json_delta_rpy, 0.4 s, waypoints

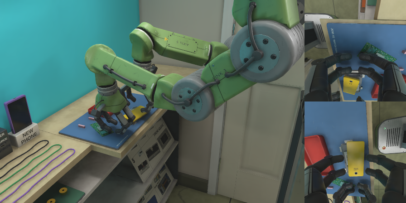R 435 -42 895, 15 -2 -99, -98 12 -15, 47, tips 18 -32 131, 18 31 131, -18 31 131, -18 -31 131. L 454 74 865, 1 -18 -98, 100 0 1, 13, tips 18 15 131, 18 -15 131, -18 -15 131, -18 15 131. Camera 13 702 1325, 40 -81 -43, -90 -43 -2

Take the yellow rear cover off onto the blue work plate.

{"right": {"position": {"x": 2.3, "y": 5.8, "z": -25.4}, "rotation": {"roll": 2.7, "pitch": -0.7, "yaw": 0.0}, "thumb": {"thumb_x": 0.0, "thumb_y": 0.3, "thumb_z": 0.1}, "index": {"index_x": 0.0, "index_y": 0.0, "index_z": -0.1}, "middle": {"middle_x": 0.0, "middle_y": 0.1, "middle_z": -0.1}, "ring": {"ring_x": 0.0, "ring_y": -0.8, "ring_z": -0.1}}, "left": {"position": {"x": 0.0, "y": -0.4, "z": -0.3}, "rotation": {"roll": -0.2, "pitch": 0.2, "yaw": 0.0}, "thumb": {"thumb_x": 0.0, "thumb_y": -0.4, "thumb_z": 0.4}, "index": {"index_x": 0.0, "index_y": -0.1, "index_z": -0.1}, "middle": {"middle_x": 0.0, "middle_y": 0.2, "middle_z": 0.2}, "ring": {"ring_x": 0.0, "ring_y": -0.1, "ring_z": 0.1}}}
